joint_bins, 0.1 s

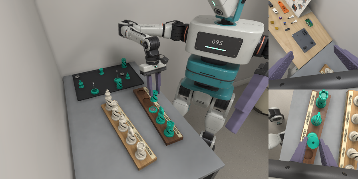R joints 95 63 -89 126 94 -81 3, 390 -202 956, 11 18 -98, 87 -49 0, 36. L joints 116 23 -88 50 92 -81 59, 701 186 1220, 55 -14 -82, 38 -83 40, 128. Torso joints 353. Camera 1008 80 1506, -65 -44 -62, -55 84 -1

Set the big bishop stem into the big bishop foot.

126 128 127 129 125 130 128 51 128 128 128 128 128 128 128 255 128
